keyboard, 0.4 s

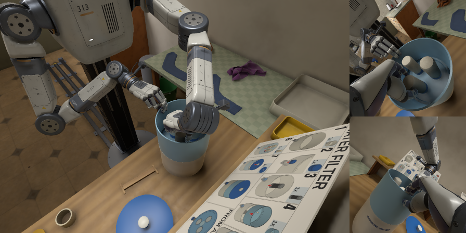R -60 513 486, 46 82 -34, 66 -57 -49, 4, tips 16 37 124, 25 56 126, 7 56 126, -10 43 56, -22 42 51. L 11 529 380, 0 100 0, 54 0 -84, 29, tips 21 -16 124, 14 -74 125, 7 -45 63, -10 -43 56, -22 -42 51. Base. Camera 781, -2 75 66, 100 2 0

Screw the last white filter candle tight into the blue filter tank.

R> r9 z32 thumb 0 -14 0 index -1 13 0 middle 0 15 0 ring 0 -2 5 little 0 -3 6 L> r33 w1 z9 thumb -4 4 0 index 1 -8 0 middle 0 0 8 ring 0 2 5 little 0 2 4
